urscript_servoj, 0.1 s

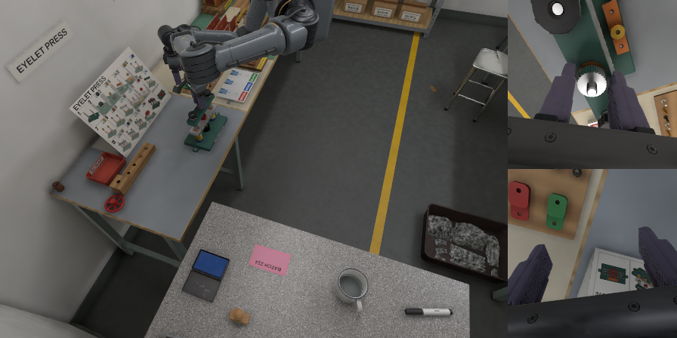R joints 18 -7 -7 91 -14 -111 21, 516 -138 935, 0 0 -100, 0 100 0, 94. L joints 94 29 -111 111 -70 -3 21, 414 124 987, 0 0 -100, 51 -86 0, 37. Torso joints 515. Base. Camera 276 1129 1919, -4 -56 -83, -99 13 -4
servoj([0.3166, -0.1258, -0.1156, 1.5926, -0.2358, -1.9315, 0.3706]) # right
rq_move(0) # right
servoj([1.6458, 0.5092, -1.9458, 1.9427, -1.2262, -0.0602, 0.3747]) # left
rq_move(156) # left
set_torso([0.515])
set_base([0.000, 0.000, 0.0000])

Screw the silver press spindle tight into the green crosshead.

servoj([0.3152, -0.1253, -0.1158, 1.5908, -0.2369, -1.9288, 0.3718]) # right
servoj([1.6245, 0.5146, -1.9222, 1.9400, -1.2464, -0.0738, 0.8495]) # left
set_torso([0.516])
set_base([0.000, 0.000, -0.0003])
